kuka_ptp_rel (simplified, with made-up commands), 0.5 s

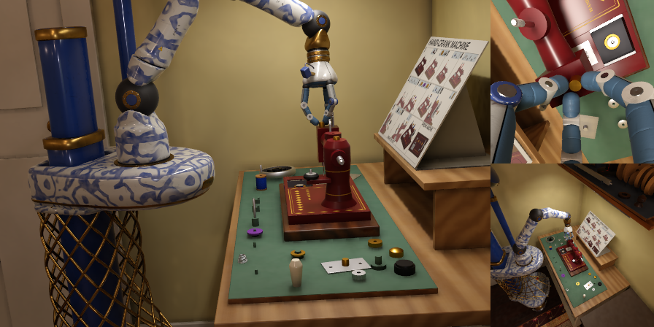R joints -19 28 16 93 -24 64 -100, 502 192 227, 10 -22 -97, -80 56 -21, 13, tips 0 -13 144, 16 9 147, -12 5 146. Torso joints 519. Base. Camera 952 -1275 482, -41 88 -23, 91 41 -7

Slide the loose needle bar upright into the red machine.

PTP_REL {A1 8.64, A2 0.10, A3 3.29, A4 0.06, A5 11.28, A6 -2.57, A7 -8.82}
GRIP(14.3)
SET_thumb({thumb_x 0.0, thumb_y 0.3, thumb_z 1.4})
SET_index({index_x -1.6, index_y -0.6, index_z 0.3})
SET_middle({middle_x -1.5, middle_y 1.0, middle_z 0.0})
